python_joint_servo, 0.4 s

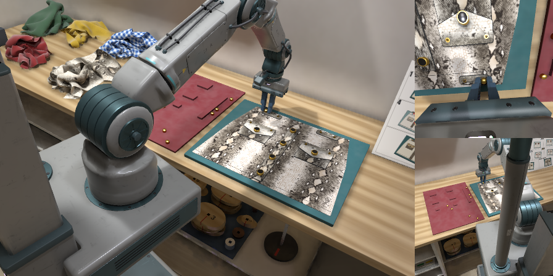R joints -1 62 10 72 -12 47 2, 689 65 34, 0 0 -100, -20 98 0, 14. Torso joints 522. Base. Camera -211 -485 712, 58 53 -62, 70 -72 4
arm.servo_j([-0.011, 1.081, 0.166, 1.253, -0.204, 0.825, 0.030])
arm.gripper.move(0.014)
torso.move(0.522)
base.move(0.000, 0.000, 0.000)

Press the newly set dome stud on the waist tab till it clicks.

arm.servo_j([-0.010, 1.072, 0.167, 1.256, -0.203, 0.831, 0.030])
arm.gripper.move(0.027)
